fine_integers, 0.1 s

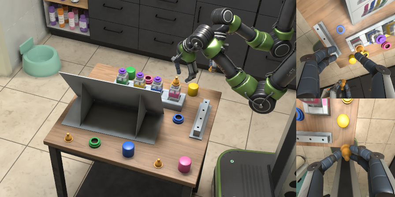R 372 -77 172, 0 0 -100, -7 -100 0, 16, tips 0 -16 145, 12 17 146, -12 16 146. L 507 59 222, -2 2 -100, 71 -70 -2, 42, tips 0 30 145, 12 -30 147, -12 -29 146. Base. Camera 578 1404 1299, 4 -74 -68, -99 -10 4
37153,-7736,17202,-31393,1167,-37,1594,0,-1648,14482,1151,1710,14639,-1152,1603,14592,50676,5896,22231,-28773,-12059,167,4205,0,3009,14542,1152,-2960,14682,-1152,-2853,14608,0,0,0

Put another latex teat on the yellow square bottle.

42189,-6305,19055,-31542,1724,-44,107,0,-988,14254,1152,1135,14436,-1151,1145,14419,47028,12966,22879,-27865,-14038,201,4217,0,3013,14537,1152,-2944,14695,-1152,-2867,14602,-4,-8,-5
